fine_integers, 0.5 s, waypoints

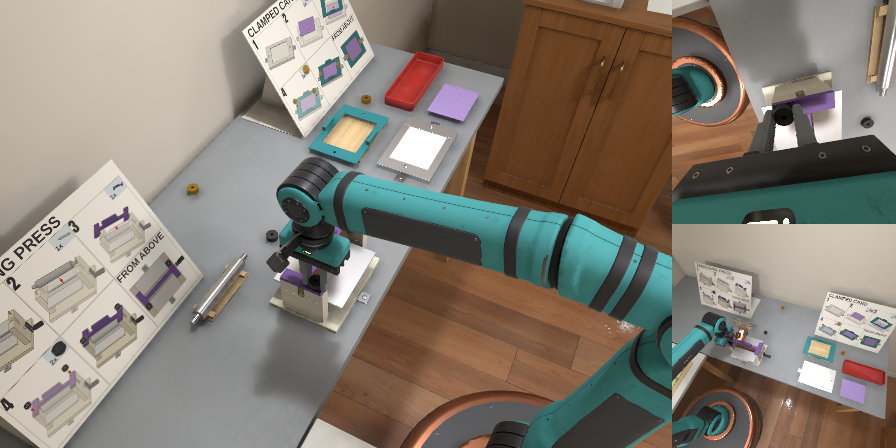R 504 -31 927, 0 0 -100, 100 -1 0, 25. Camera 176 519 1795, 31 -59 -75, -89 -46 -1
50434,-3055,92720,22302,22126,-13,2527

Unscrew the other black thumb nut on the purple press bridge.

50407,-2945,92717,5388,30944,-14,30
